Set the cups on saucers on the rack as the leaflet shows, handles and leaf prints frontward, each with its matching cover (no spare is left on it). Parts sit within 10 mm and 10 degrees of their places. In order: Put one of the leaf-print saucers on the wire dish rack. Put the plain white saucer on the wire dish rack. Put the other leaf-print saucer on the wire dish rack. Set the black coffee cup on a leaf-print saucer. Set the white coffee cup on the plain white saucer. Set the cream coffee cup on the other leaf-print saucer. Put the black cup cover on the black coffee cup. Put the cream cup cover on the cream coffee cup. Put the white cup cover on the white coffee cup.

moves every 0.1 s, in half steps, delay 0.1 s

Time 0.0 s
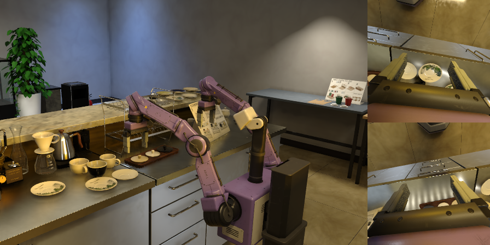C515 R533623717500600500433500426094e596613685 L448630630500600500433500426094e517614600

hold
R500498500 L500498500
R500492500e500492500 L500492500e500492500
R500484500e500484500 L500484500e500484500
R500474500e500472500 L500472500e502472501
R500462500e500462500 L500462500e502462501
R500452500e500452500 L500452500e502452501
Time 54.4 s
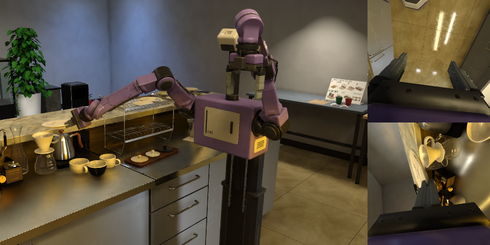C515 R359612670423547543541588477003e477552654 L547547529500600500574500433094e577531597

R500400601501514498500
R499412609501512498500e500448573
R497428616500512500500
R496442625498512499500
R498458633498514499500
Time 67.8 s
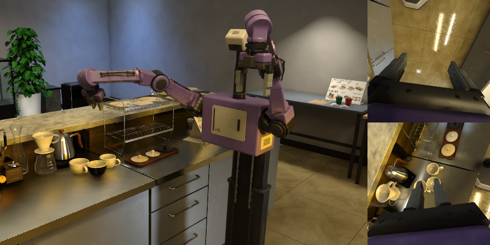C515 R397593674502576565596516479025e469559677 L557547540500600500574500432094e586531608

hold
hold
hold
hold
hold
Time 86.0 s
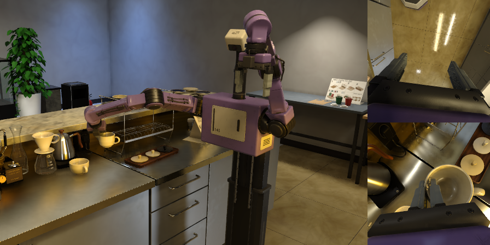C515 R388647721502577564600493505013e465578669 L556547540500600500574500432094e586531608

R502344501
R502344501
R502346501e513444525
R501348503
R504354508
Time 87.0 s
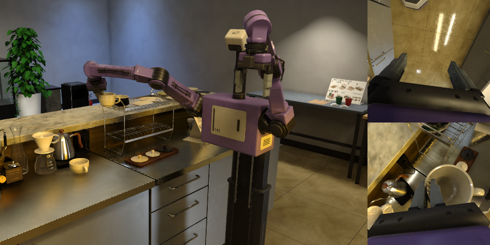C515 R390589726504577564600493502013e470555679 L556547540500600500574500432094e586531608

R554480628501518498500
R560488636500520500500
R560492641500520500500e499478535
R562492641502520501500e494482540
R562492641502520501500e489486547
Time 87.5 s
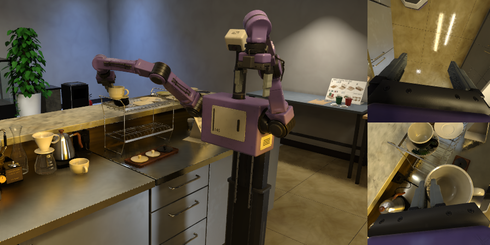C515 R400584750512577562599493490013e471550685 L556547540500600500574500432094e586531608

R562494641501520498500e487488555
R562494641501520498500
R560494641501520498500
R560494641500520500500
R560494641502520501500
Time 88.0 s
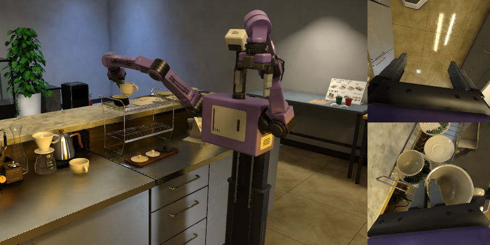C515 R410583775519577561597493478013e469547696 L556547540500600500574500432094e586531608

R562494641502520501500e483504587
R562494641502520501500e483510593
R561494639500520500500e485514600
R555494631500518500500
R549496616501516498500
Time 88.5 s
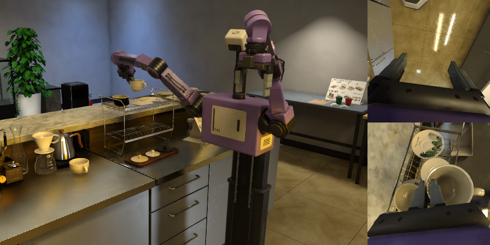C515 R423582805528577557593493464013e466547714 L556547540500600500574500432094e586531608

R539496590503512499500
R527496561503508499500
R514496534
hold
hold
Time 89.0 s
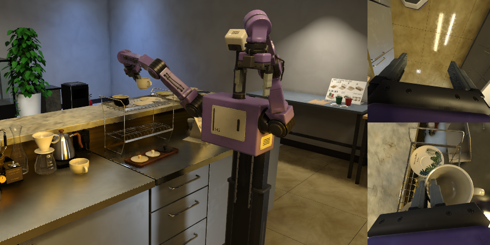C515 R430582822533577554590492456013e466550728 L556547540500600500574500432094e586531608

hold
hold
R502498501
hold
hold
hold
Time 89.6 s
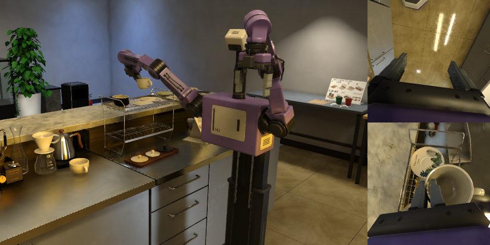C515 R431582823533577555589493456013e466550729 L556547540500600500574500432094e586531608

R503496499
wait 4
R500512500500502500500
R500532500
R500568500
R501598498
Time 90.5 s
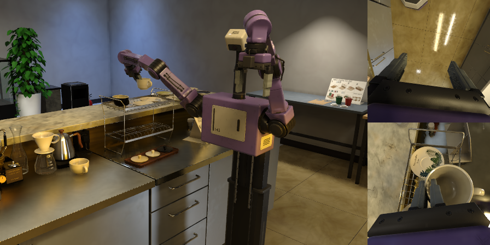C515 R431583823533577555589493455013e465550729 L556547540500600500574500432094e586531608

R501610498
R501608498e475528479
R501588498
R503568499
R503546499
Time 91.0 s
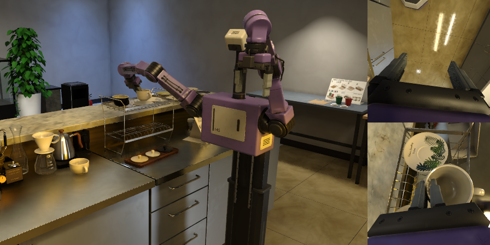C515 R431601823534577555589493455013e461554725 L556547540500600500574500432094e586531608

R503528499500500500500
R501514498
hold
hold
hold
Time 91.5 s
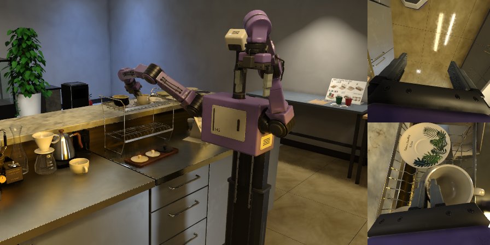C515 R431609823533577555589493455013e460556725 L556547540500600500574500432094e586531608

hold
hold
R501500498
hold
hold
R500502500500500500513
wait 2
R500500500
R500498500
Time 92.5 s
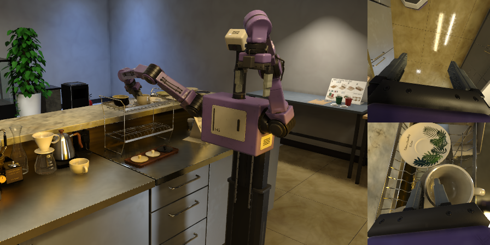C515 R431609823533577555589493455026e460556725 L556547540500600500574500432094e586531608

R501488498
R501476498
R499454496
R495436488
R482426463500498500500
R469428433500494500500
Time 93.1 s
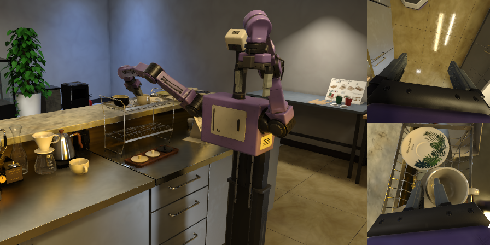C515 R430605823533577555589493455026e461555724 L556547540500600500574500432094e586531608

R456446400502488501500
R451468377501480503500e515476400
R449486364501476503500
R449494358501474503500
R449498358501472503500
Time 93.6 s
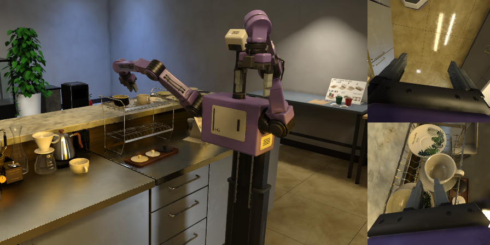C515 R422594805527577558593495463026e464549710 L556547540500600500574500432094e586531608

R449498358501472504500
R449498358499472504500
R449498358499472504500e538498413
R449502358499472502500
R450506360499472502500
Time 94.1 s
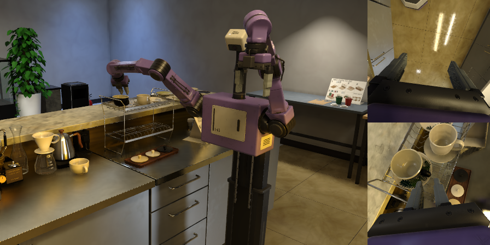C515 R412593777514576563598498482026e471547691 L556547540500600500574500432094e586531608

R448516366499472504500
R448524372499472504500
R449538383499472504500e521520448
R449550389499472504500
R450564398499472504500
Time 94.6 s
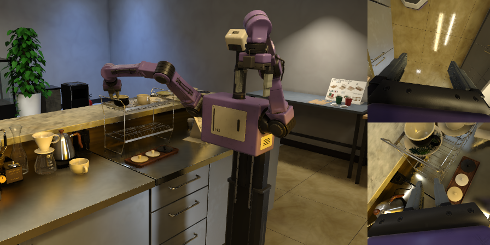C515 R403596753501576564600499499026e477549678 L556547540500600500574500432094e586531608

R449576404499472504500
R449590415499472504500
R451602424499472504500
R450614432499472504500e486546470
R451624436499472504500e481552473
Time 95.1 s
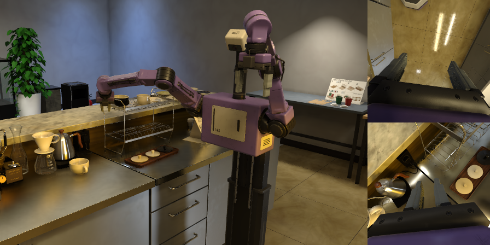C515 R392611733486576563598502519026e478555671 L556547540500600500574500432094e586531608

R450630438497472503500e479558474
R450632440497470503500
R452634441496470505500
R452634441496470505500
R454632441496472505500
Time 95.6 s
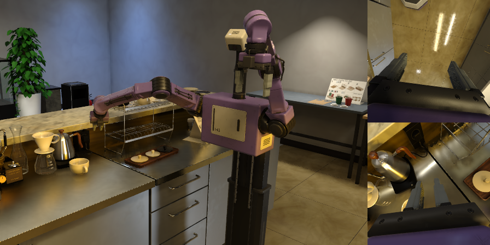C515 R382636721473577558593504537026e473566666 L556547540500600500574500432094e586531608

R454628441497474503500
R458616441499478504500e475578494
R463602444e478580495
R473578454499492502500e485570495
R482554465
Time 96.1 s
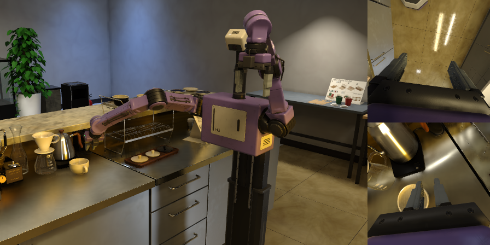C515 R374660709463576552585506552026e468580665 L556547540500600500574500432094e586531608

R488530477
hold
R497506495
hold
hold
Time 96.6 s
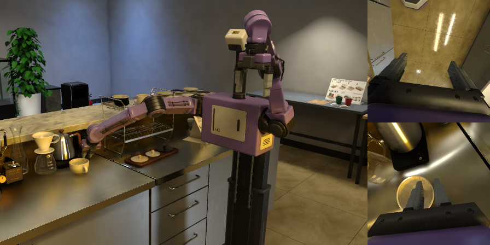C515 R371667704462576552585507553026e466587665 L556547540500600500574500432094e586531608

hold
R502510501500498500500
R501520503
R501534503
R499542502499498502500
R500546500
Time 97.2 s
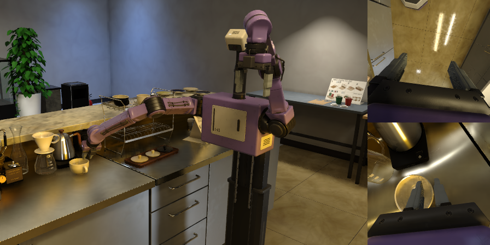C515 R371669704461576551584507554026e466589665 L556547540500600500574500432094e586531608

R500542500
R501532498
R502522501
hold
R500506500
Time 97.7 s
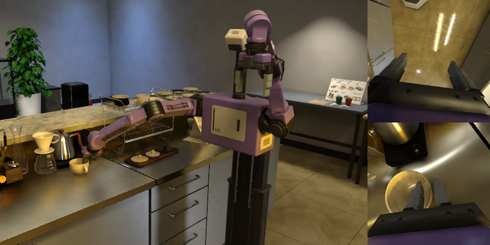C515 R371677704460576551584508554026e465594665 L556547540500600500574500432094e586531608

hold
R500502500500500500474
R500500500
hold
hold
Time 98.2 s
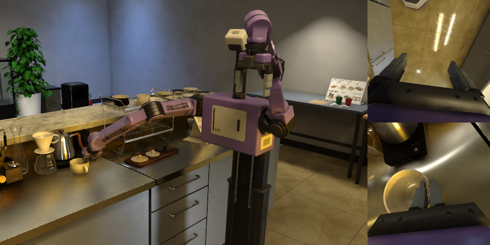C515 R371678704460576551584508554012e465594665 L556547540500600500574500432094e586531608

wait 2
R500488500
R500470500
R500438500
R502410501
R503384511e518422495
R507370525500500500500e518414502
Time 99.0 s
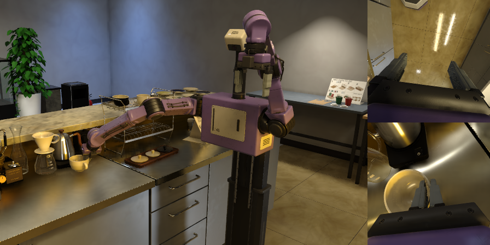C515 R371671704460576551584507554011e466589665 L556547540500600500574500432094e586531608

R508368549e517408512
R509374570500498500500e514406523
R512380588500498500500e512406535
R512382596e509410543
R513382597500498500500e512414548
